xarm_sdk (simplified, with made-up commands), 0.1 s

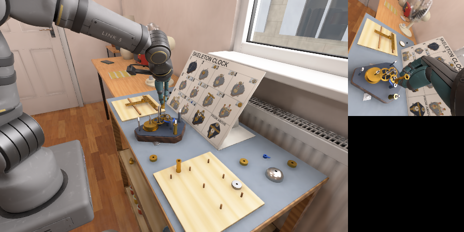R 463 90 161, -1 -1 -100, 62 78 -1, 9, tips 12 29 105, 20 49 106, 5 52 105. Base. Camera 220 -437 428, 42 76 -50, 88 -48 1
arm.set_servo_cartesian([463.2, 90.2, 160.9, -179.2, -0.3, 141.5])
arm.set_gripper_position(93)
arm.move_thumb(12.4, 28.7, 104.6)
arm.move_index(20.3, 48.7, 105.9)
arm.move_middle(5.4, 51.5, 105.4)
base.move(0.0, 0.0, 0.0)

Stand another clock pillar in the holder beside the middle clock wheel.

arm.set_servo_cartesian([485.8, 155.7, 161.6, -179.7, -0.1, 131.5])
arm.set_gripper_position(0)
arm.move_thumb(12.5, 32.0, 104.3)
arm.move_index(19.4, 46.1, 105.3)
arm.move_middle(5.3, 50.3, 105.5)
